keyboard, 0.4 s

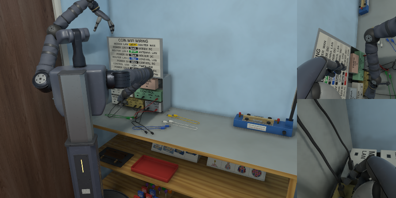R -230 792 2034, 34 71 61, -87 0 49, 14, tips 15 27 124, 15 69 125, 7 44 68, -10 41 60, -22 40 55. L -313 149 1768, -17 97 15, -98 -15 -15, 96, tips 15 12 123, 21 -106 124, 4 -106 125, -13 -107 122, -28 -104 102. Base. Camera 1599, -1 35 94, 100 3 0

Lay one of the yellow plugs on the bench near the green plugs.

R> a6 r12 s12 e1 j1 thumb 0 -1 1 middle 0 0 1 ring 0 1 4 little 0 0 3
